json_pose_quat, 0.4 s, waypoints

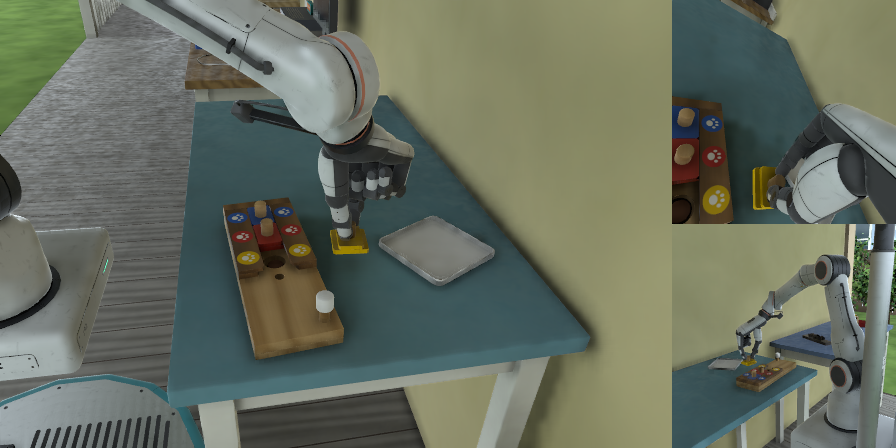R 593 -48 79, 3 3 -100, 53 85 4, 4, tips 22 48 176, 22 84 178, 9 63 90, -14 60 80, -31 59 73. Base. Camera 445 -684 489, 16 83 -54, 98 -18 3
{"arm": {"position": [0.593, -0.048, 0.079], "rotation": [0.010, 0.278, 0.961, 0.018], "gripper": 0.004, "thumb": [0.022, 0.048, 0.176], "index": [0.022, 0.084, 0.178], "middle": [0.009, 0.063, 0.090], "ring": [-0.014, 0.060, 0.080], "little": [-0.031, 0.059, 0.073]}, "base": [0.000, 0.000, 0.000]}

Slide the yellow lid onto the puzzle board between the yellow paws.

{"arm": {"position": [0.530, -0.093, 0.103], "rotation": [0.004, 0.223, 0.975, 0.018], "gripper": 0.000, "thumb": [0.022, 0.057, 0.174], "index": [0.023, 0.075, 0.176], "middle": [0.009, 0.064, 0.089], "ring": [-0.015, 0.062, 0.079], "little": [-0.030, 0.059, 0.072]}}
